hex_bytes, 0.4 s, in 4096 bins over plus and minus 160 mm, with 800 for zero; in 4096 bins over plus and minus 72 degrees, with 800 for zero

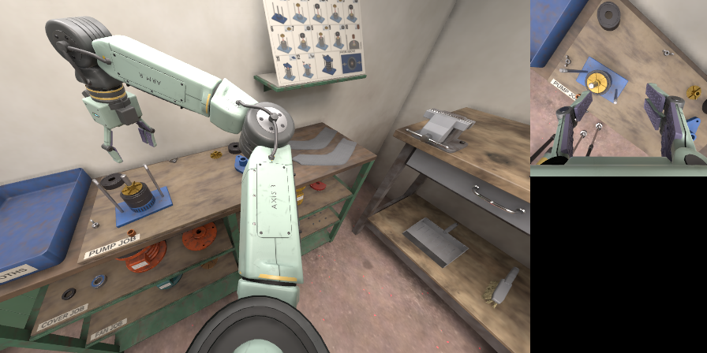R -368 275 420, -18 98 9, 42 -1 91, 84. Base. Camera 486, 0 67 74, 100 0 0

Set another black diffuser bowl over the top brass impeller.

6B8C798CB7E89278614D5800800800
